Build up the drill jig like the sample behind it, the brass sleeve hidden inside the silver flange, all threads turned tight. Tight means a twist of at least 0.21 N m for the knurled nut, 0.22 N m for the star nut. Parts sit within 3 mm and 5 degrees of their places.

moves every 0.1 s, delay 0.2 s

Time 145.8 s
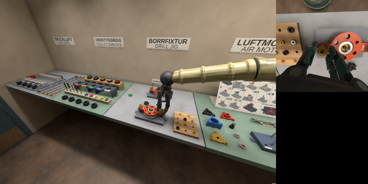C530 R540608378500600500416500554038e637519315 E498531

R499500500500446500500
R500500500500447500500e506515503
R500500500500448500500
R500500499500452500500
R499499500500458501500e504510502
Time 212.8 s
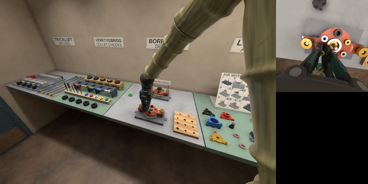C530 R511611383500600500589500454010e546469305 E498531

R500488499
hold
hold
hold
R500503500497500501500
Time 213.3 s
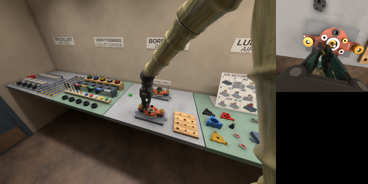C530 R511607383500600500589500454010e547468302 E498531

R500507500494500502500
R500510501494500503500
R500510500496500502500
R500511499
R499512500
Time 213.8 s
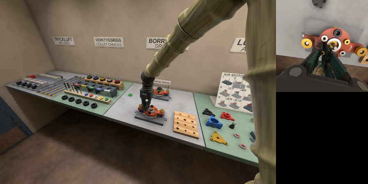C530 R511610383497600493589500454010e550471306 E498531

R499516500
R499521500
R499522500
hold
hold
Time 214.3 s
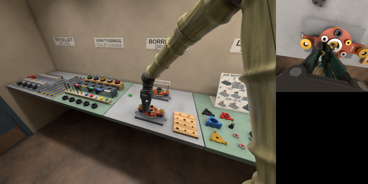C530 R511611384496600493589500454010e551472310 E498531

hold
R498513500
R498505500
R499497500
R499490500e505496495
R500489499
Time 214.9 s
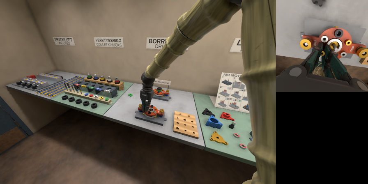C530 R511611384497600492589499454010e550472309 E498531

hold
hold
hold
hold
R500502499506500498500
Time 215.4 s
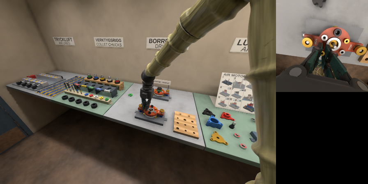C530 R511608383497600492589499454010e552471307 E498531

R499506499511500495500
R498507498509500495500
R499508499
R501511501501500500500
R501513501
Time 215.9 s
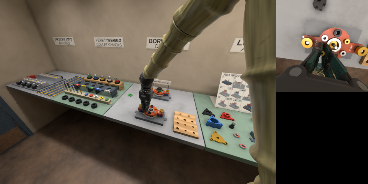C530 R511610383502600503589500454010e544469303 E498531

R501518500
R501522500
hold
R501522500
hold
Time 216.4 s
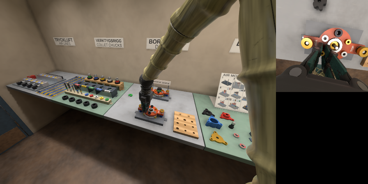C530 R511612384501600505589501454010e543469304 E498531

hold
R501510500
R501501500
R501499500
R501499500500500499510
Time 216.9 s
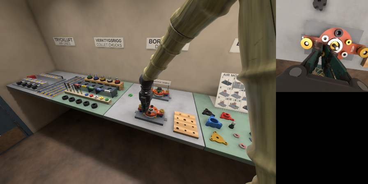C530 R511612383501600504589501454009e543469304 E498531

R500499500500500500508
R499499500500500500500
hold
hold
R500496500
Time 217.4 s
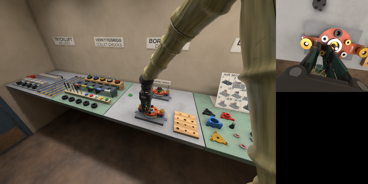C530 R511611383502600504589500454018e542469303 E498531

R501491501
R501489501
R501490501
hold
R500498500
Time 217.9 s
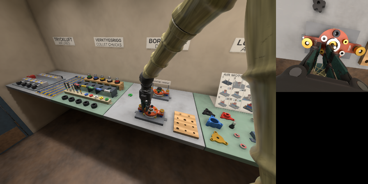C530 R511608383502600504589500454018e543468301 E498531

hold
R500500500500500500483
hold
hold
hold
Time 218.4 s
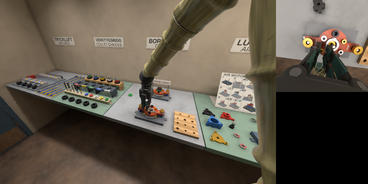C530 R512607384502600504589500454006e544467300 E498531

R499502499
R499507499
R500510500
R500511500
R500514500
